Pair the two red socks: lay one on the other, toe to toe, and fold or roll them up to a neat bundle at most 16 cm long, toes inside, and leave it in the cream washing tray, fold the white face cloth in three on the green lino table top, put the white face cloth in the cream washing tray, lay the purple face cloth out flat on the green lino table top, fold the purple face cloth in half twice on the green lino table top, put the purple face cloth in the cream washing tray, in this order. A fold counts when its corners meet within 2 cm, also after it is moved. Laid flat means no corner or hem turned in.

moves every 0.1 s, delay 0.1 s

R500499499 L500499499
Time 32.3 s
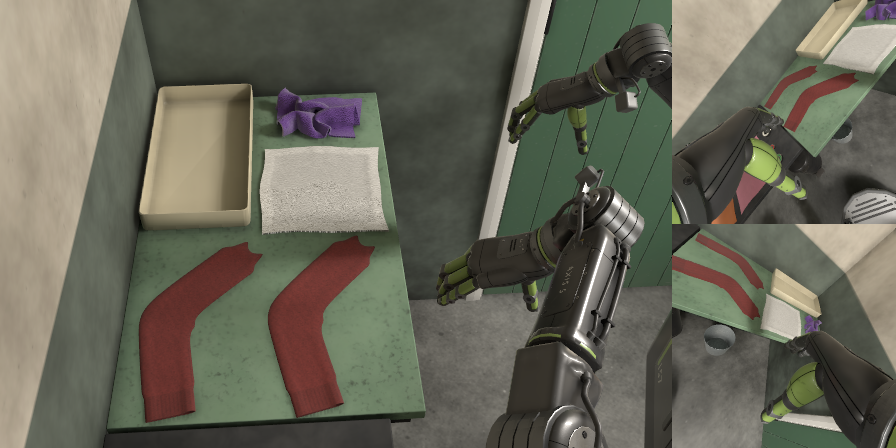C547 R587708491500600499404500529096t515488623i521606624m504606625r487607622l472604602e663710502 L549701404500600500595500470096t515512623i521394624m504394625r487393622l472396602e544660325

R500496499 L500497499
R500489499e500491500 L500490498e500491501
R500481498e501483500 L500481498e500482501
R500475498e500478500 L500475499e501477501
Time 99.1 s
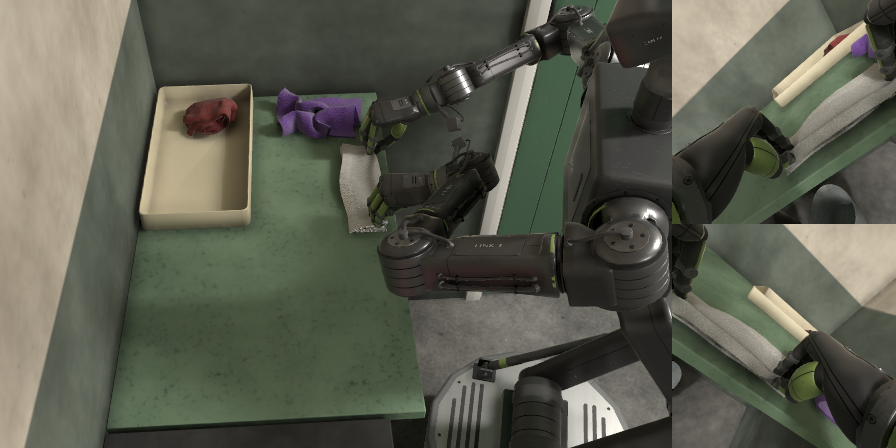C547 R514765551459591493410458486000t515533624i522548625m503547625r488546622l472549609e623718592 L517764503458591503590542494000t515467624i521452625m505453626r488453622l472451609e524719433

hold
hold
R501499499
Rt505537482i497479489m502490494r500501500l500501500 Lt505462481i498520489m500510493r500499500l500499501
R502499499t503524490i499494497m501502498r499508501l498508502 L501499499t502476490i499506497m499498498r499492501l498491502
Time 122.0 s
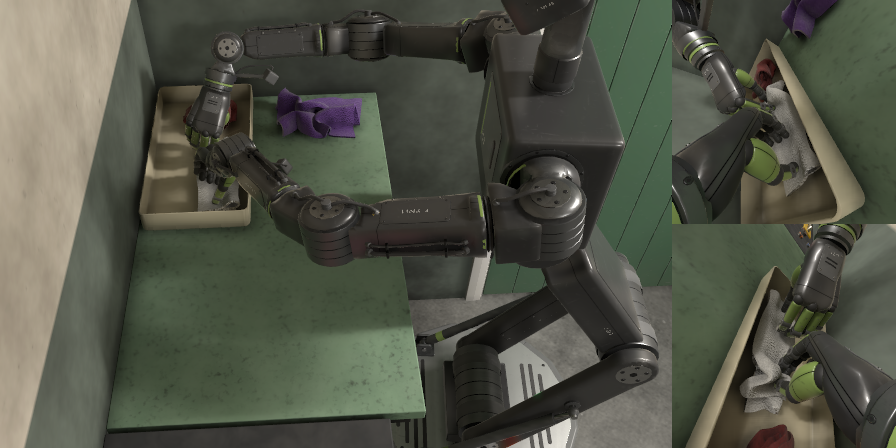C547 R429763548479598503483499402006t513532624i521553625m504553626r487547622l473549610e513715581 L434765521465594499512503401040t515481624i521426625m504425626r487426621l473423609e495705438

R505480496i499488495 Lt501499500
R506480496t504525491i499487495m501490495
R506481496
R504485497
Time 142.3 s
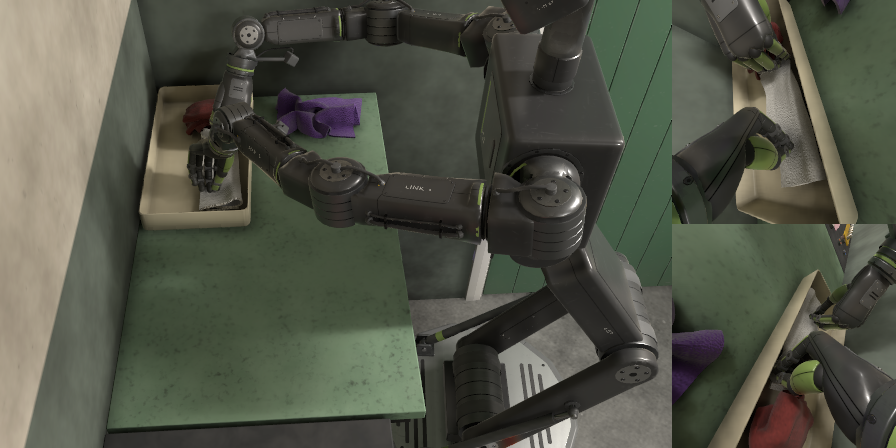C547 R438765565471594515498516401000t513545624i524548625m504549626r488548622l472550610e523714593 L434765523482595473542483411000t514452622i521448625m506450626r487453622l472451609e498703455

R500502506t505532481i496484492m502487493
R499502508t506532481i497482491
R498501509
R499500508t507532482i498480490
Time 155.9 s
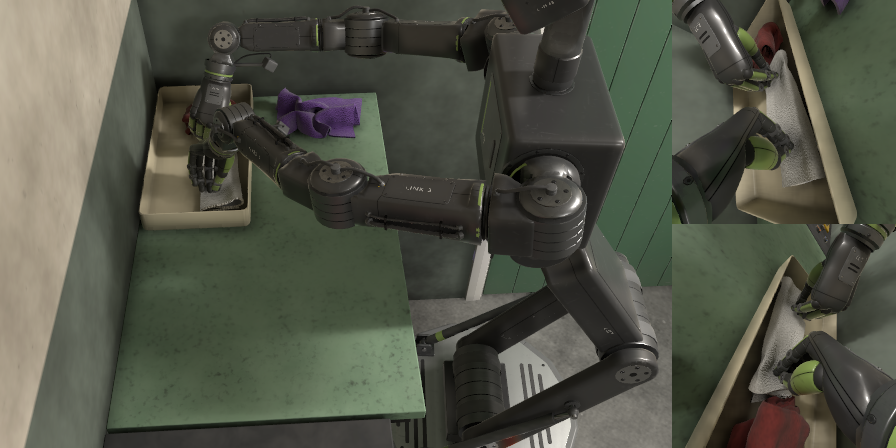C547 R430765559481598511488509401000t511547622i522546624m501550627r488548622l473550609e512712579 L434765522482595474542483411000t514452622i522448625m506450626r487453622l472451609e498703455

R511502492 L504502489
R512502491m504486492e508502510 L504502488
R511502492t507534480 L504502489
R508497495 L503502491
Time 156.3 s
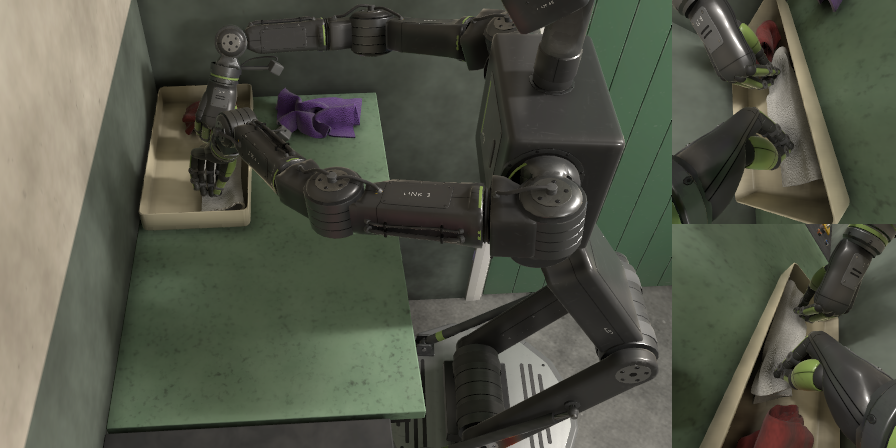C547 R433765556481598511488509401000t511550623i521544623m503551627r488547622l473549609e515714583 L435765519482595474542483411000t514452622i522448625m506450626r487453622l472451609e496703450

R505491500t508534480 L501502494
R502485507501499498500
R501482513503498497500m502484491
R501485514503498496500
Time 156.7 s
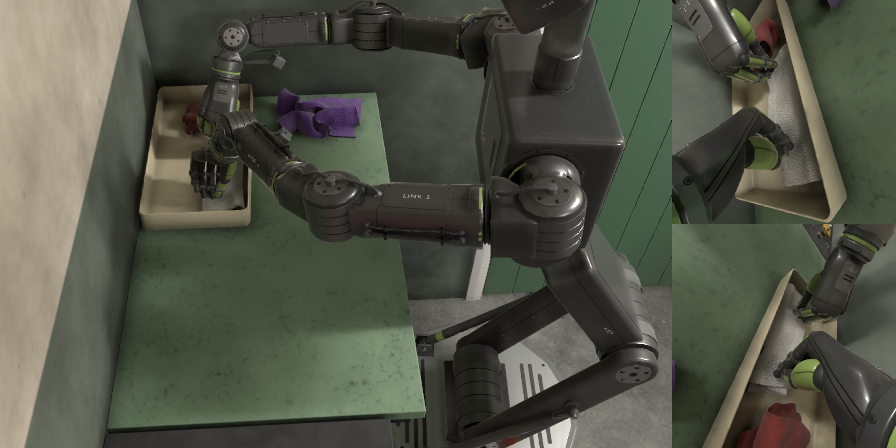C547 R435760559484598513490511401000t511550623i521544624m503552628r488547622l473549609e515711585 L435765518482595474541483411000t514452622i522448625m506450626r487453622l472451609e496703448

R502490512503499496500i498482490
R502495507
Rt502493502i501506502m499498498r500504500l500504500
R501499499t502492501i502506502m499499498
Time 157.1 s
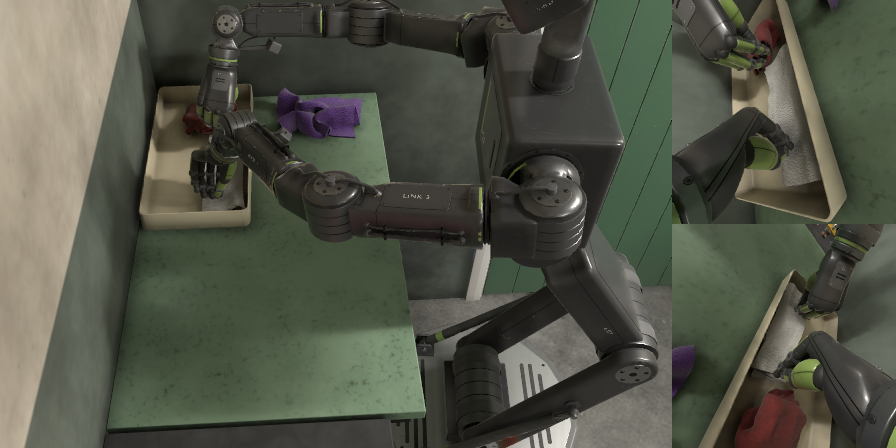C547 R435758563487598515491514401000t512551623i521545624m505553628r488547622l473549609e514708584 L435765518482595474541483411000t514452622i522448625m506450626r487453622l472451609e496703448

Rt501492501m499499498
Rt501496500i502503501m500498498
Rt501497500
Rt501498500i501503501
R500499498i501503501m500498499
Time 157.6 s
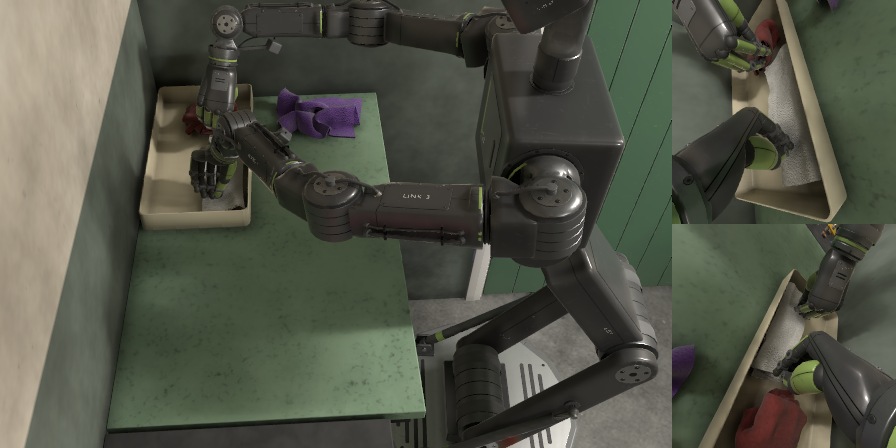C547 R435758563487598515491514401000t512549621i522546624m503553627r488551622l473553609e514708584 L435765518482595474541483411000t514452622i522448625m506450626r487453622l472451609e496703448

hold
Rt500498501i502504502
hold
Rt500498500
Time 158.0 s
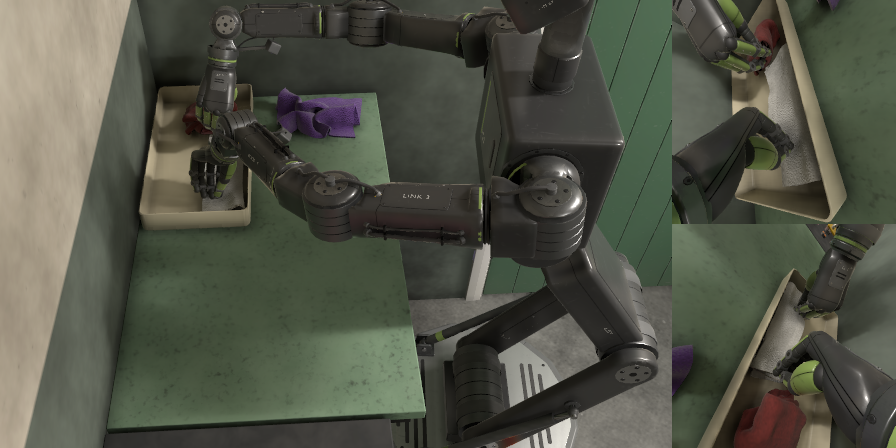C547 R434758563487598515491514401000t512548621i523547625m503553627r488551622l473553609e513708583 L435765518482595474541483411000t514452622i522448625m506450626r487453622l472451609e496703448

Rm500498500
hold
hold
hold
Rm500499499
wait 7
Ri499500500
Rm501498499
hold
Rt500499501
hold
hold
hold
hold
hold
Rt500499500
Ri501500500m500499499
R503501502
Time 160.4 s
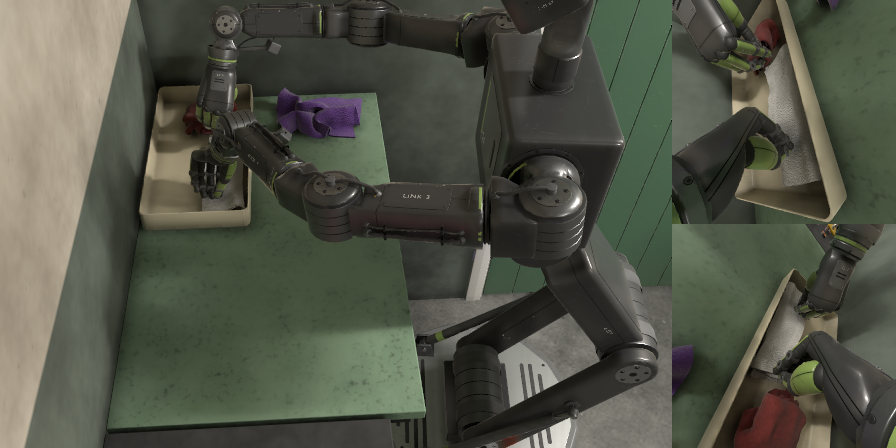C547 R434758563487598515491514401000t512547621i523549625m503552627r488551622l473553609e513708583 L435765518482595474541483411000t514452622i522448625m506450626r487453622l472451609e496703448

R505505506
R506510510
R506513511
R505512507i499500500
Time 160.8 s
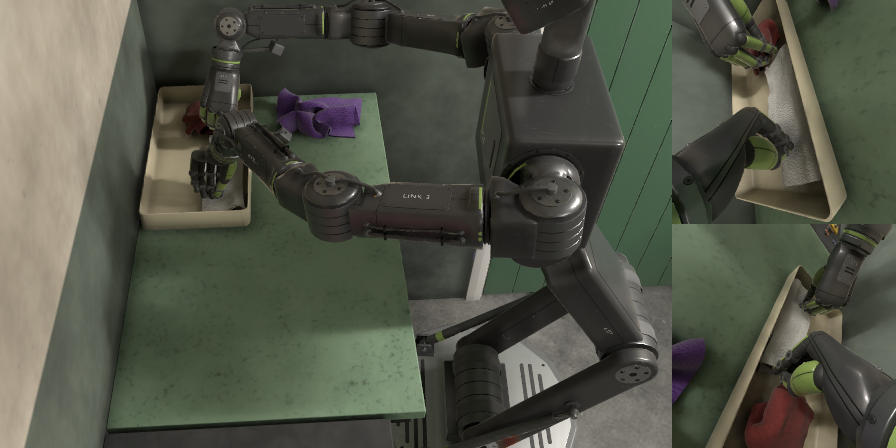C547 R436762566487598515491514401000t512547621i524549625m503553626r488551622l473553609e515710585 L435765518482595474541483411000t514452622i522448625m506450626r487453622l472451609e496703448

R503511501
R502508498t501511497i498491497m501491498r500496500l500496500
R501505498t504525490i497484493m501487496
Rt506534483i496480490m502485493
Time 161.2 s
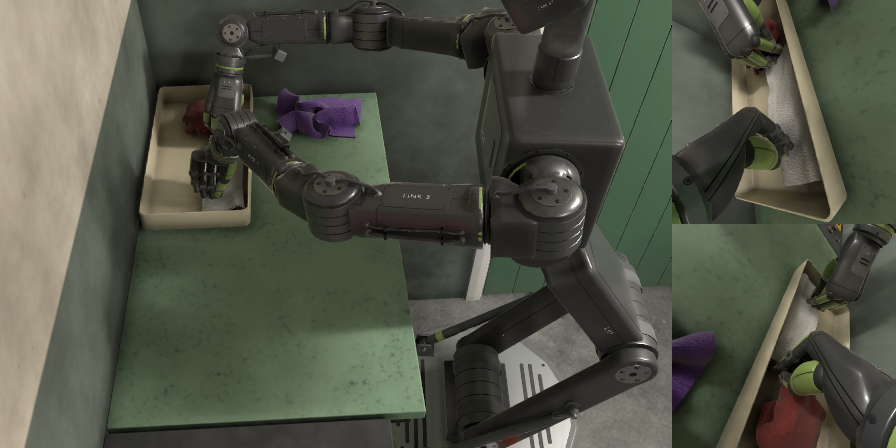C547 R437766567487598515491514401000t512548621i524547624m502552627r488549622l472551610e516712585 L435765518482595474541483411000t514452622i522448625m506450626r487453622l472451609e496703448

Rt506533482
Rt509534481i501481490m503484491
R502502499i500481490
Ri499481490
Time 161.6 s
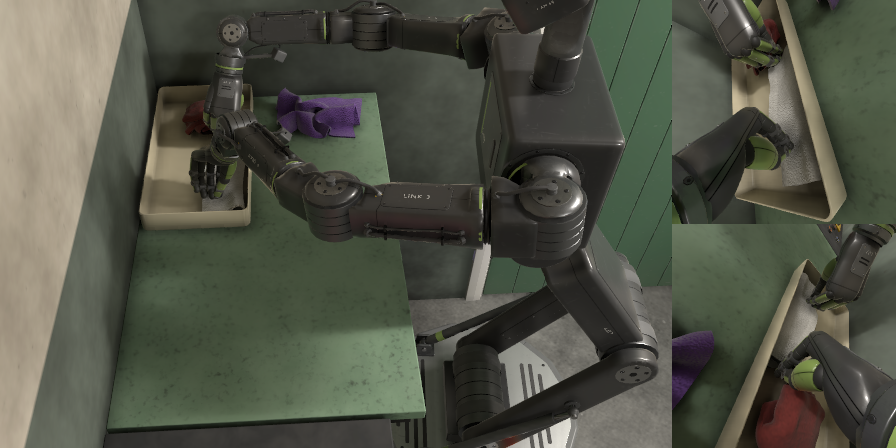C547 R437766567487598515491514401000t511551622i520546624m509555629r488547622l472549609e516712585 L435765518482595474542483411000t514452622i522448625m506450626r487453622l472451609e496703448

Rt508532481
Rt509532481m498480489
hold
hold
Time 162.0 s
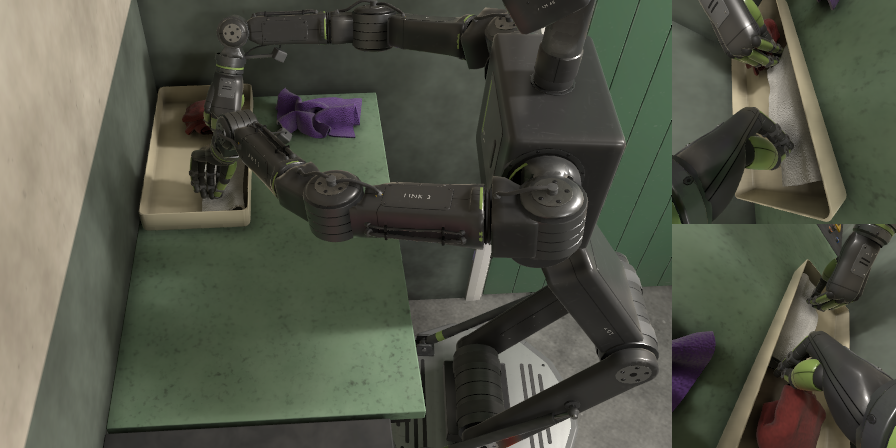C547 R437766567487598515491514401000t511552622i521545624m505555629r488547622l472549609e516712585 L435765518482595474542483411000t514452622i522448625m506450626r487453622l472451609e496703448

Ri498482490
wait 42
R501497499
R501495499
R502495498
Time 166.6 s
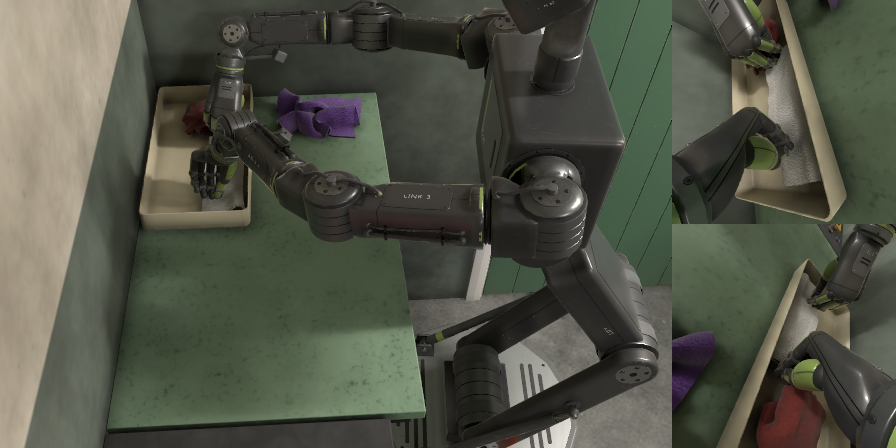C547 R437766567487598515491514401000t511552622i521544623m502554629r488547622l472549609e516712585 L435765518482595474542483411000t514452622i522448625m506450626r487453622l472451609e496703448

R502496496
R502500496
R502503498
R504503499
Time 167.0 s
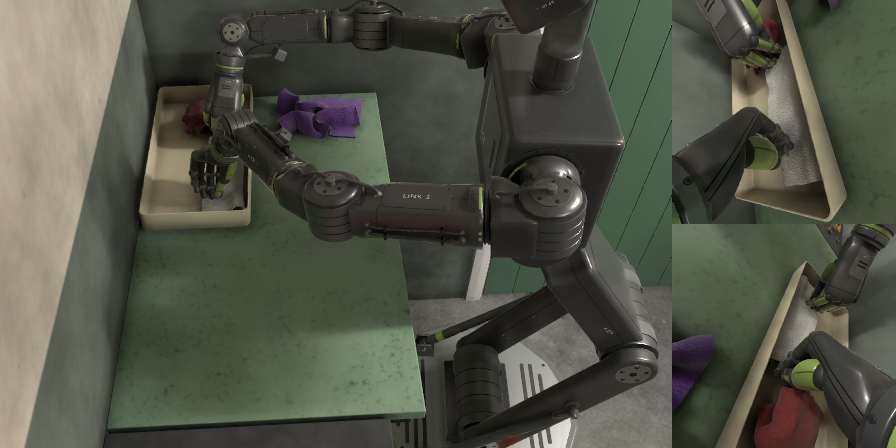C547 R437766566487598515491514401000t511552622i521544623m502554629r488547622l472549609e516712586 L435765518482595474542483411000t514452622i522449625m506450626r487453622l472451609e496703448

R506500499
R509499499
R510500499
R509500499
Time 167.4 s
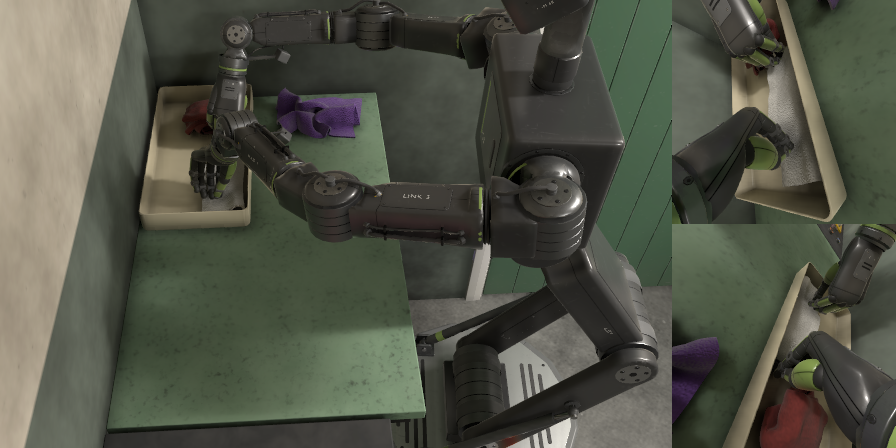C547 R440766566487598515491514401000t511552622i521544623m502554629r488547622l472549609e519713589 L435765518482595474541483411000t514452622i522449625m506450626r487453622l472451609e496703448

R508499499 L501501497
R505495500 L501498497
R501491501 L501493497
R498485500500499498500 L501486497
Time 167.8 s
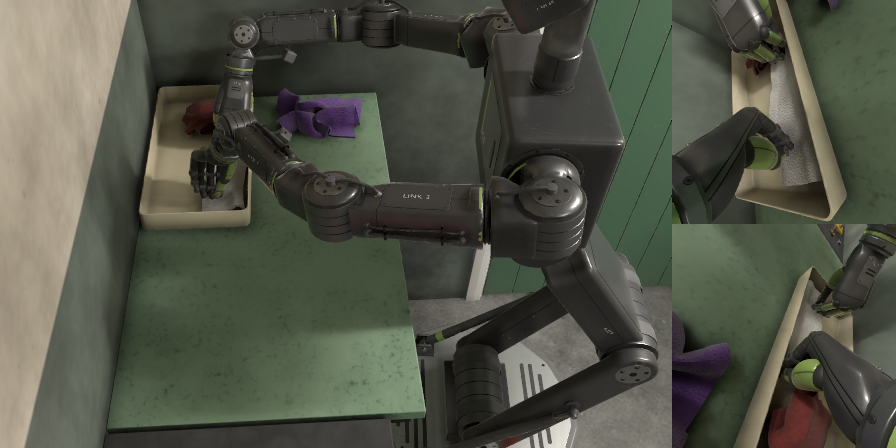C547 R442766567487598515491514401000t511552622i521544623m502554629r488547622l472549609e521714591 L435764518482595473541483411000t514452622i522448625m506450626r487453622l472451609e496703448

R496480497500499496500 L501478497
R494476493500499493500 L502471497
R493474491500499491500 L502468496
R493476491500498491500 L501470497
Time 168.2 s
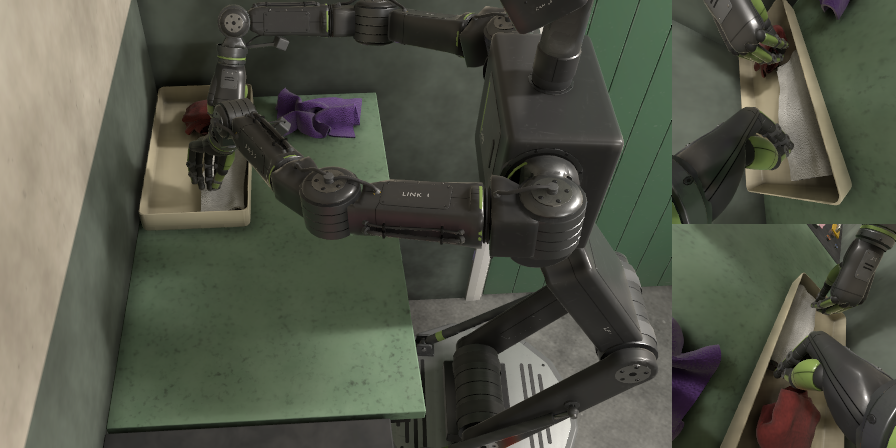C547 R440759566493599514493514401000t511552622i521544623m502554629r488547622l472549609e516709586 L435756517482595473542483411000t514452622i522448625m506450626r487453622l472451609e495699445

R495480492500498492500t504492502i500506502m502496496r500504500l500504500 L501475497t505473483i498519491m499509494r500496500l500497500
R498487495t504491503i501507501m502497497 L502485498t503479488i499515493m498507495l500496500
R501495498500500499500i501506501m501497497 Lt502486492i499511495m498505497
Rt504498501i501501500m500495497 Lt501494497i498506498m499503499
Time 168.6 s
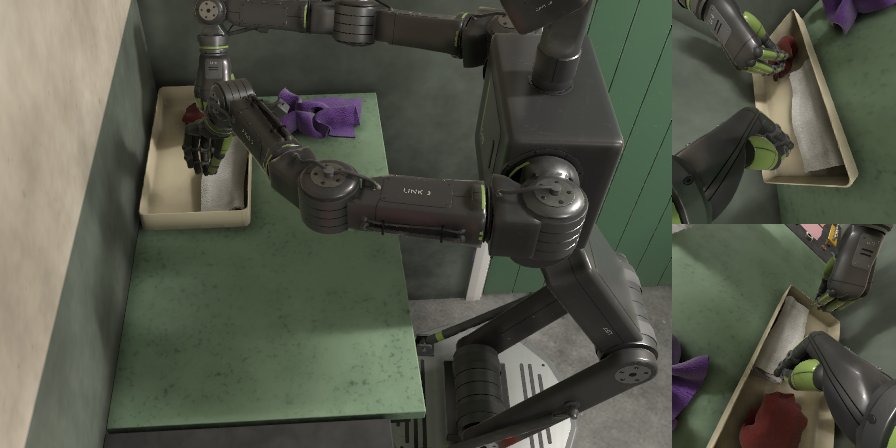C547 R437750563503599514497514401000t511550622i521547624m503555628r488550622l473552609e506700573 L435746516482595473541483411000t515448620i525453624m504450625r487450621l473448609e494694444

R503499499t503496501i501502501m500495498 Lt499509503i497495503m500499501
Ri501502501 Lt499512504i499495503m500498501
Rt502495501m501496498 Lt499511503i500497501
Ri501503501 Li501498501
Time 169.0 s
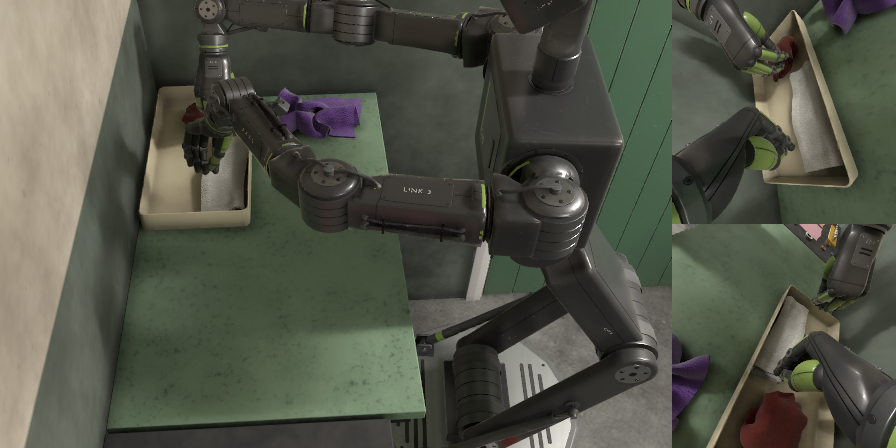C547 R437751563503599514497514401000t511550622i522547624m502554628r488551622l472553609e506701573 L435746516482595473541483411000t514447618i523451625m503451625r487449622l472447609e494694444

Rt502497501 Li501497501
Lt498510502i501496501
Rt501497501i501503501 Li501496501 B499503501
Ri502503501 Li502496501 B495512504
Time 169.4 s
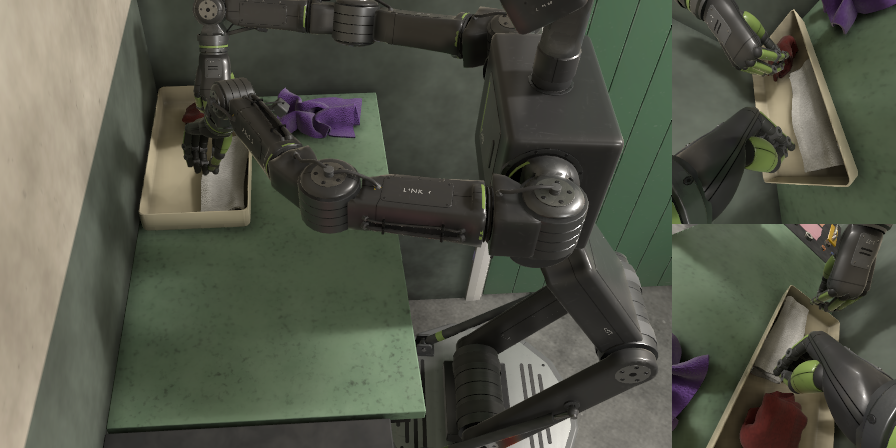C547 R437751563503599514497514401000t511549621i522547623m503554627r488551622l472553609e506701573 L435746516482595473541483411000t514448617i523451625m503452625r487449622l472447609e494694444

Lt497509502 B489527508
R505496493501500500500 Lt497509502i502494502 B483539512
Li502494502 B480546514
Rt501497501 Lt496509502 B481544513
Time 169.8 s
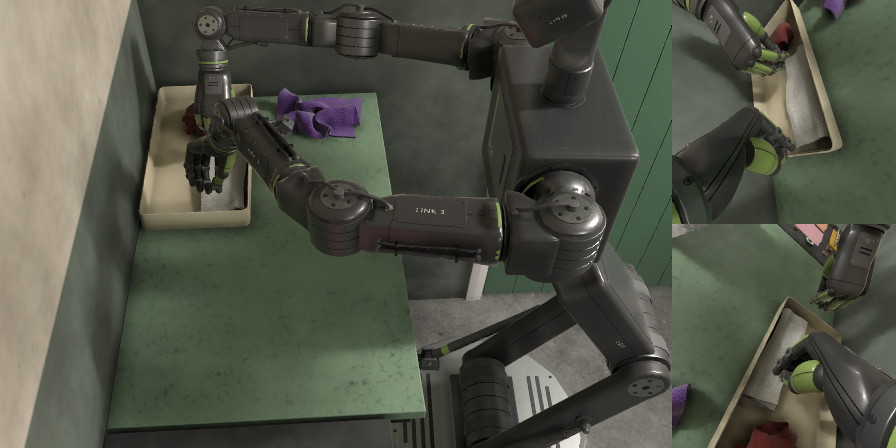C547 R440751546504599514500514401000t512549621i523548624m503554627r488551622l472553609e509701562 L439746499483595472544482412000t514450616i524452625m503452624r487449622l472447609e499694430

Rm500497499 L502499502500500500500 B486535510
Li502494502 B492520506
hold
Rt501497501
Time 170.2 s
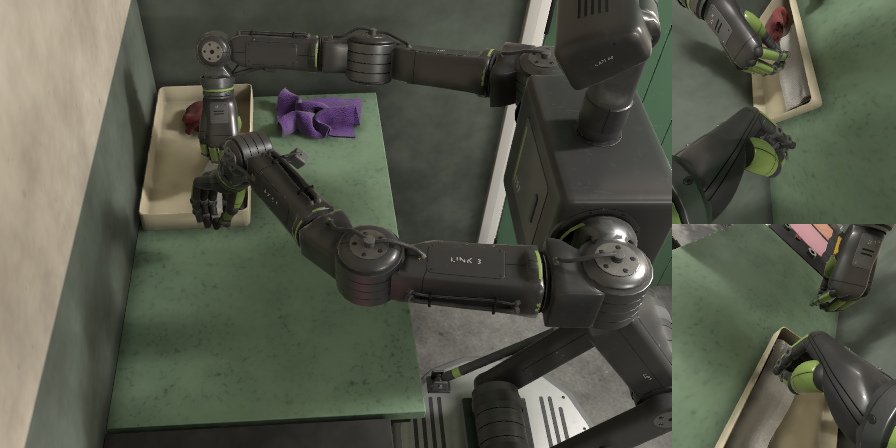C547 R444750527503599515502515401000t512549621i523548624m502554627r488551622l472553609e512701542 L444746481484595473546483413000t515452616i526447627m504453624r487449622l472447609e507694414

R500500504
hold
Ri500502501 Li499501500
Li498502499m500497501
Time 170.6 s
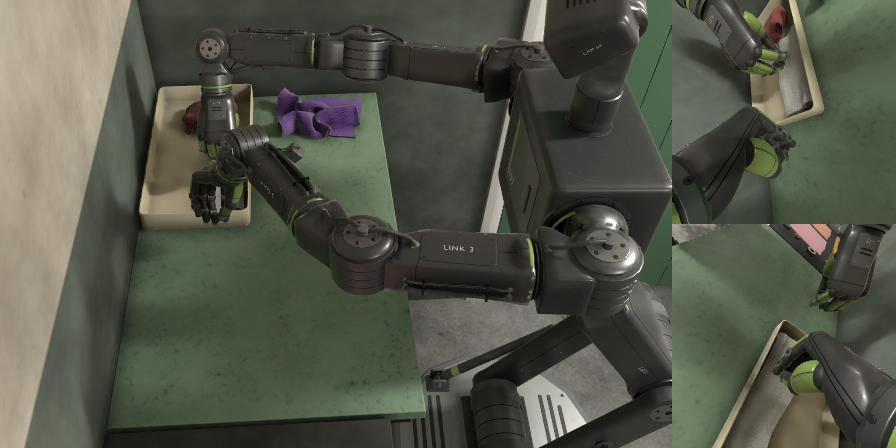C547 R443751530503599514502514401000t512548621i523548624m502554627r488551622l472553609e512701544 L443746483484595472546482413000t515453617i526446627m504453624r487449622l472447609e506694414

Li498502499
hold
Lt495505503
Lt495515504m500497502
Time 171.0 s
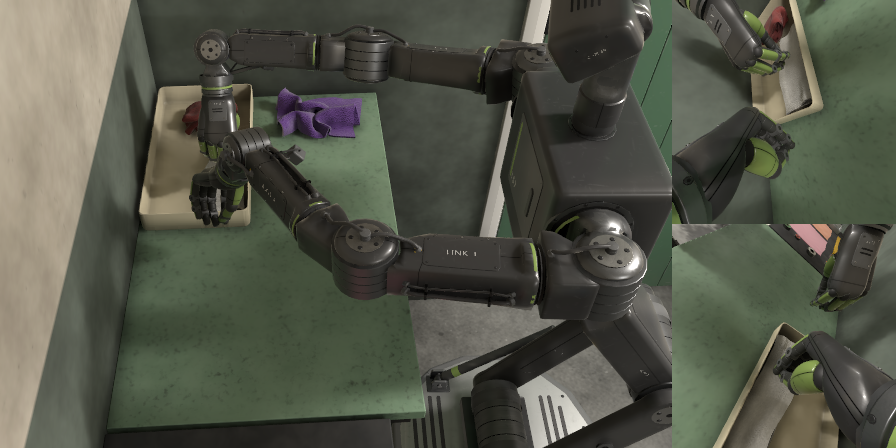C547 R443751529503599514502514401000t512548621i523548624m502554627r488551622l472553609e512701543 L444746482484595472546483413000t515453617i524448626m504452624r487449622l472447609e507694414

R504498499500501500500t501495501i501503501m500499499r500501500l500501500 L503498497501501500500t495522503i500486501m499480502r500481501l499484500
R508497500500504501500t500486503i501512503m499508501r499509501l498509501 L507497494502502499500t495528503i501480502m500477502r500475501l499480500
R514496503499507501500t500474503i502521503m499515501r500518501l498517501 L513498492503505497500t499519502i499480501m500483500r500479500
R521494508497512502500t501473502i501521501m500519500r500521500l500518500 L520497491504508496500t501510502m501489500r500491499l500490500
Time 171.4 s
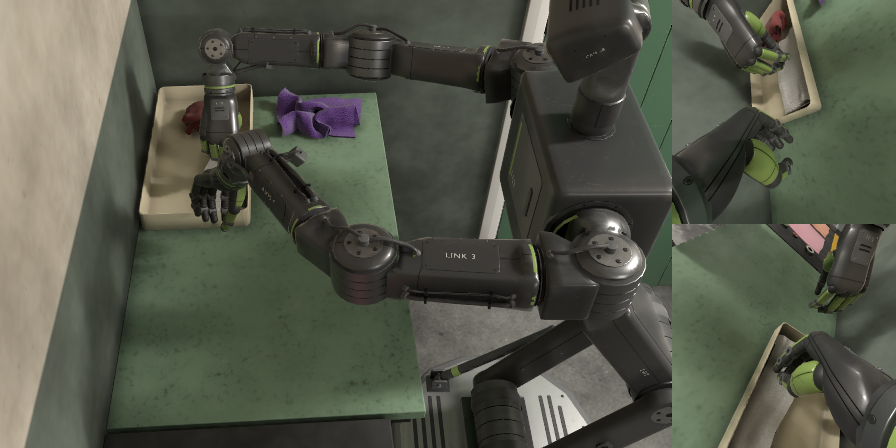C547 R446750530503599513497514401009t512536624i524559627m502561628r487560623l471561610e516704551 L446746481484596475543484411033t510479621i524430628m503431626r487427622l471430609e506694410

R527493510497515502500i500517499m501513499r501513499 L525496488505510495500t502503502i498495499l501494500
R529492511497517502500i499509499m502508498r500508499l501508499 L527496486506511494500t502500502i499498499
R530491510496517502500t501498500i498504499l501505499 L527496485507511493500t502499501i499499499m500499499
R530491510496517502500t501500500i498500500m501502499 L527496485507511493500t502499501i499500499
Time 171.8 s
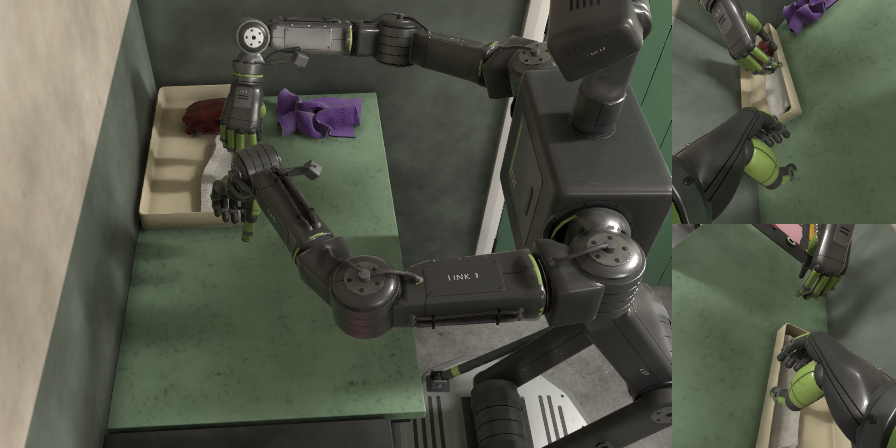C547 R458747536503600508472508404041t513518624i524575626m503574626r488574622l472575609e532709571 L457745476489598486526489404041t512482623i522425626m504426626r487425622l472424609e507698396

R529492510496517502500 L527496486506511494500
R529493511497518502500t501500500i499499500 L528497486506512494500e505506477
R529494511497517502500t501500500 L526497485506511494500t501500500e506507478
R529495513499516502500t501501500i499500499m500499499 L524498482505510494500
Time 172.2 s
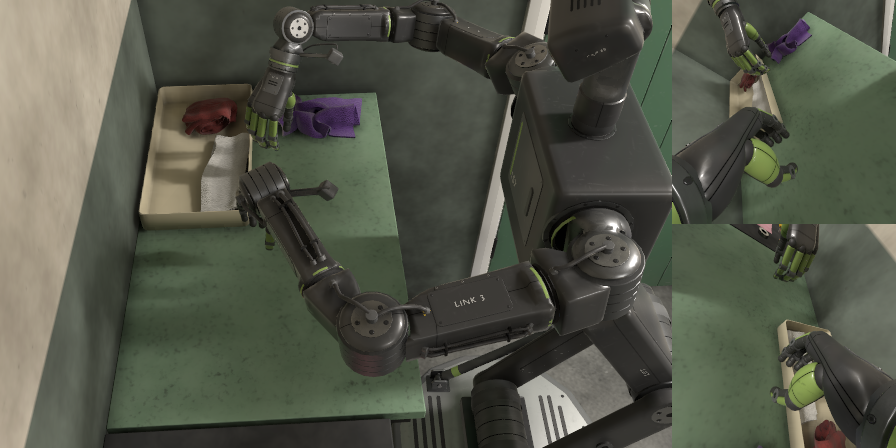C547 R468745540501600503451504413041t514518624i522575626m504575626r487575622l472577609e545709581 L468743471495600495511496401040t513481624i521426626m504426625r487425622l472424609e508700387

R529500516501517501500 L520499479504508495500
R528505519504517501500i499500500 L516501476502505497500t501499501
R528509521506516500500 L513503473501503499500
R528511523507515500500 L511503471500503500500
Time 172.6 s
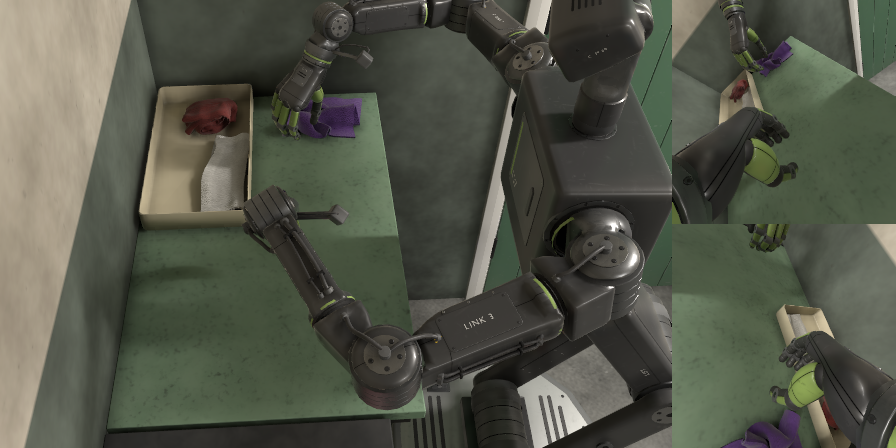C547 R481746548501600506430505429040t514519624i521575625m504574625r487575622l472577609e563703590 L476744462500600500500500400040t514481624i521426626m504426625r487425622l472424609e512704377

R528512523507515500500 L510503471500503499500
R528512523508516500500 L510503471500503499500
R528512524508516500500 L511504470500502500500e514500476
R528512523508515500500 L511504471500502500500
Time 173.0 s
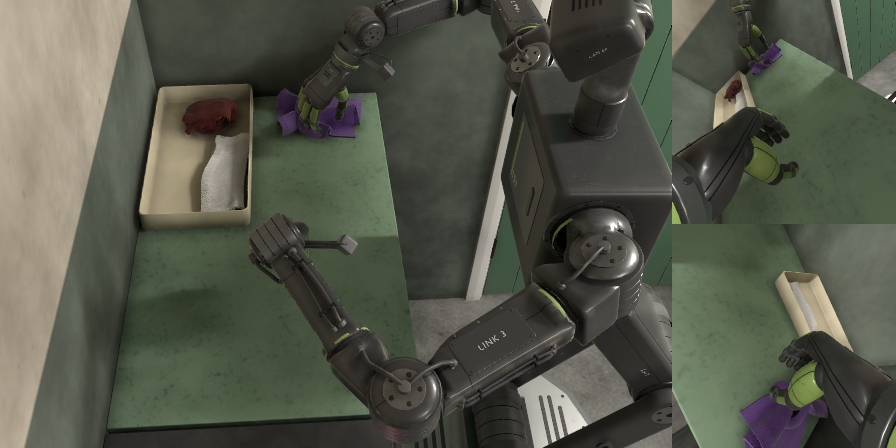C547 R493752559503598517415512448040t514519624i521574625m504574625r487575622l472577609e578694594 L480746450500600500496500400040t515480625i521426626m504426625r487425622l472424609e518706366

R528512523507515500500 L510503471500503500500
R526511522507515500500 L510503472
R522509519506513500500 L509502476500502499500
R516506513505509500500 L507502483
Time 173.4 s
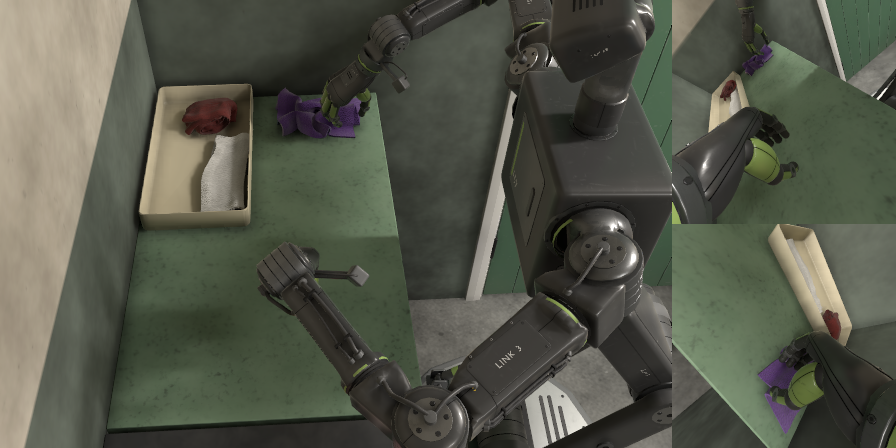C547 R504758569508596526406516470040t514519624i521574625m504574625r487575622l472577609e588685594 L484747438500600500493500400040t515480625i521426626m504426625r487425622l472424609e524706356

R509503508503506500500 L503501490500501500500
R504501503 L501500496
L501499498
hold
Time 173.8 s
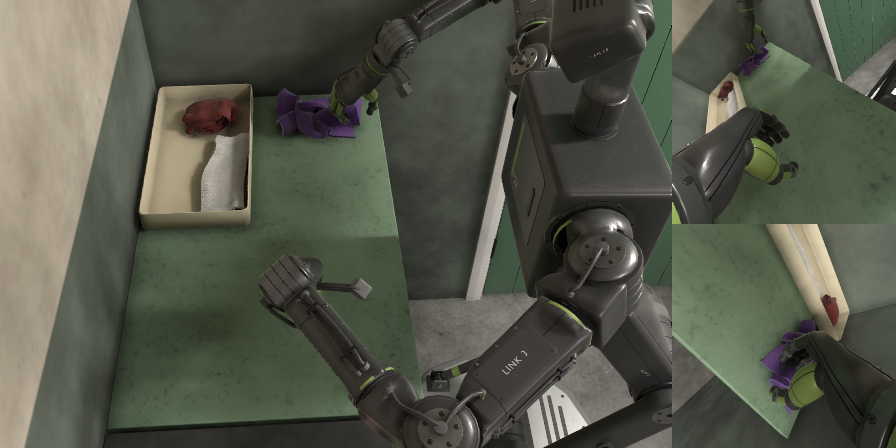C547 R508760573511595529404517478040t514519624i521574625m504574625r487575622l472577609e591682593 L485748434500600500491500400040t515480625i521426626m504426625r487425622l472424609e527707353

hold
R502504499
R502511499
R501514499
R501514499
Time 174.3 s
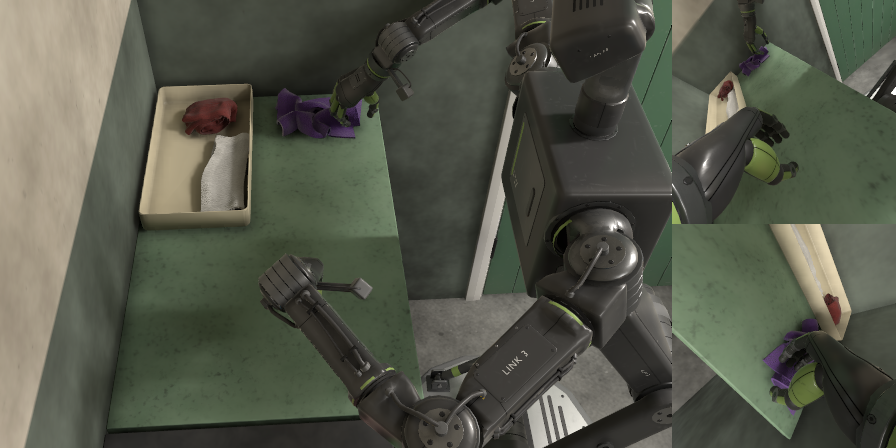C547 R508762573510595529404517478040t514519624i521574625m504574625r487575622l472577609e590682593 L485748434500600500491500400040t515480625i521426626m504426625r487425622l472424609e527707353

R501510498
R500505494
R498501485
R497500475
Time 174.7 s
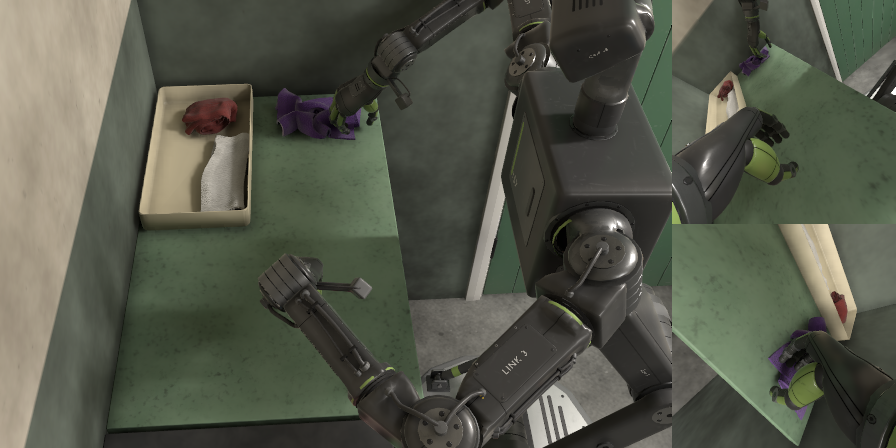C547 R508767572510595529404517478039t514519624i521573625m504574625r487575622l472577609e588685594 L485748434500600500491500400040t515480625i521426626m504426625r487425622l472424609e527707353

R495500469
R494500466i501503500
R494500465
R495500466
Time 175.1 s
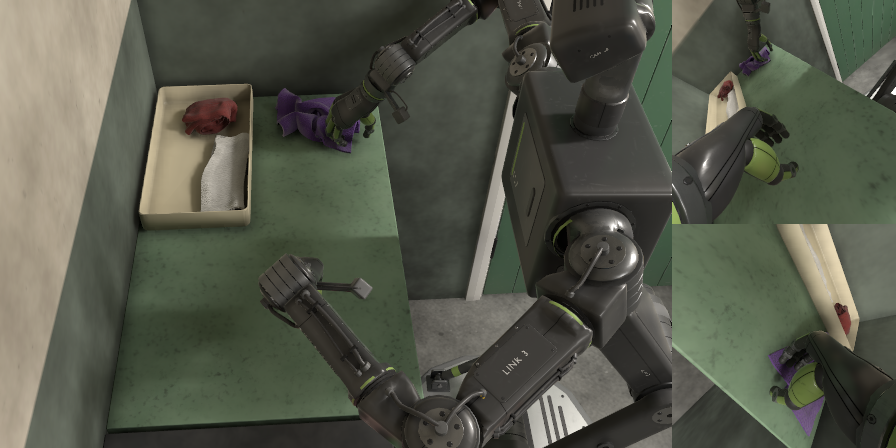C547 R505767560510595529404517478038t514519624i520572625m504574625r487575622l472577609e582691594 L485748434500600500491500400040t515480625i521426626m504426625r487425622l472424609e527707353

R495499466i501504501
R495499466i501505501e474523494
R495500466e472522492
R495500465i501504501e470521490
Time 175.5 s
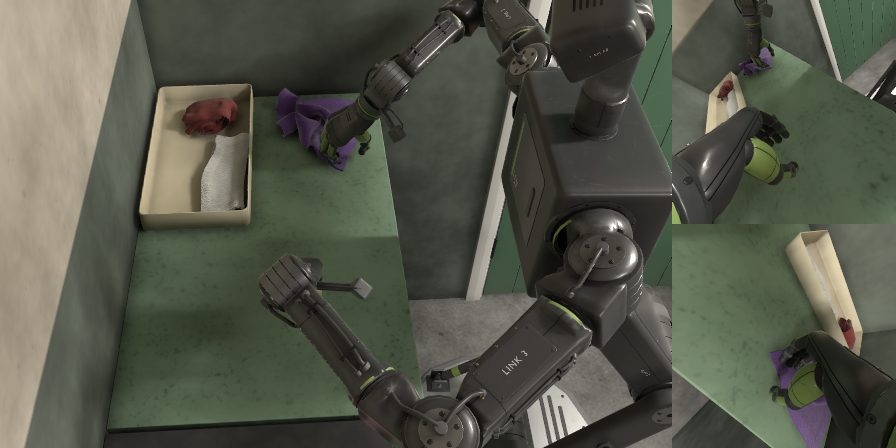C547 R503767546510595529404517478039t514519624i521573625m504574625r487575622l472577609e573701592 L485748434500600500491500400040t515480625i521426626m504426625r487425622l472424609e527707353

R495500466e471523488
R495500466i501504501e471523486
R495500466
R495500465
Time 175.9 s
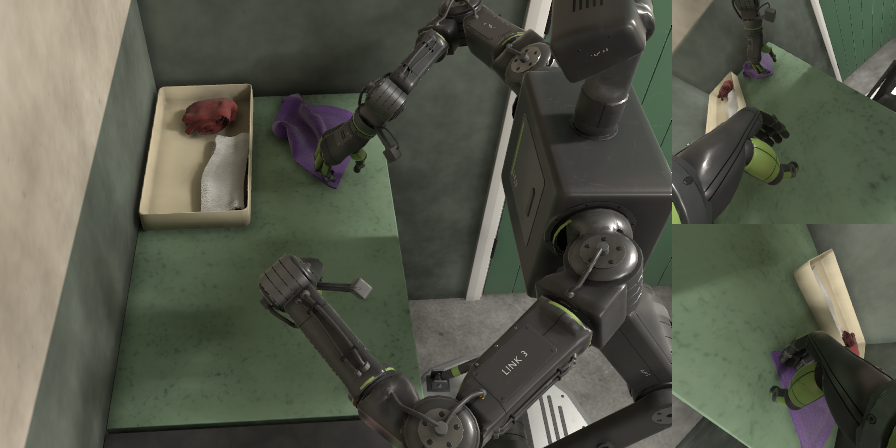C547 R500767531510595529404517478040t514519624i521574626m504574625r487575622l472577609e557712586 L485748434500600500491500400040t515480625i521426626m504426625r487425622l472424609e527707353

R495501466
R495501466
R495501466
R496501466
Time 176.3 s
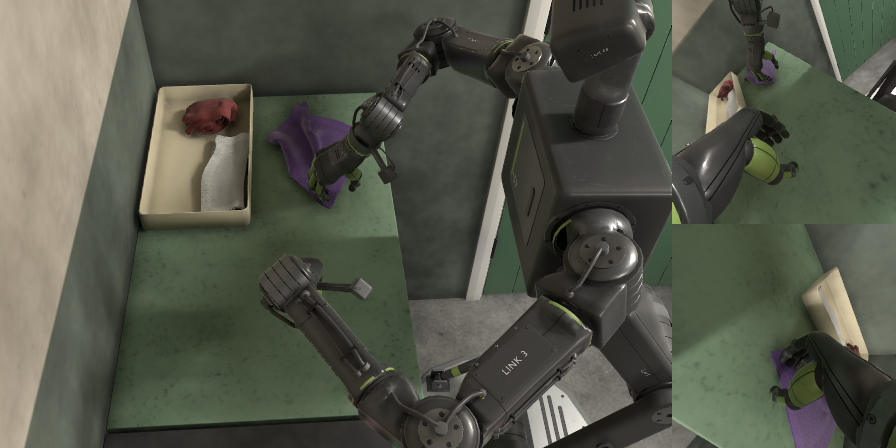C547 R497767518510595529404517478040t514519624i521574626m504574625r487575622l472577609e548719579 L485748434500600500491500400040t515480625i521426626m504426625r487425622l472424609e527707353

R496500466 L501499500
R495500466i502504500e474510473
R495501467e475508472
R495500467
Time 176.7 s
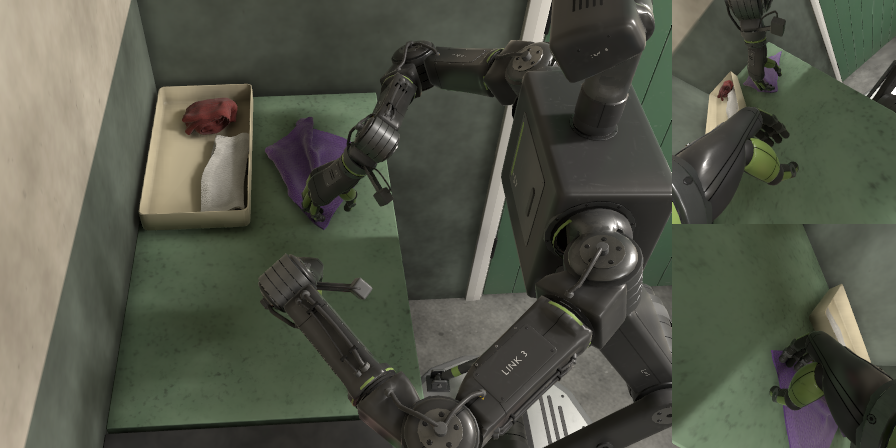C547 R494767504510595529404517478040t514519624i521574626m504574625r487575622l472577609e537725568 L485748434500600500491500400040t515480625i521426626m504426625r487425622l472424609e527707353

R496499472
R498496480
R500487490
R500478497
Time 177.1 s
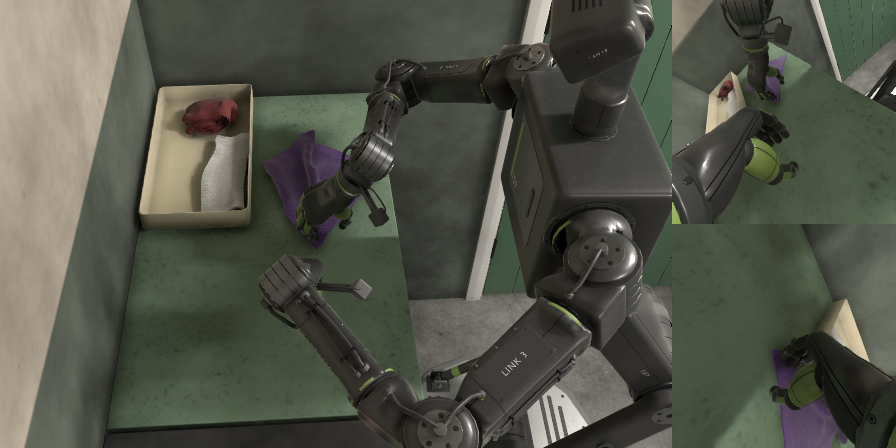C547 R492766493511595530404518478041t514519624i522576625m504574625r487575622l472577609e529728558 L485748434500600500491500400040t515480625i521426626m504426625r487425622l472424609e527707353

R501476500i499498500
R501481500i499497500
R501489500i499497500
Ri499498500
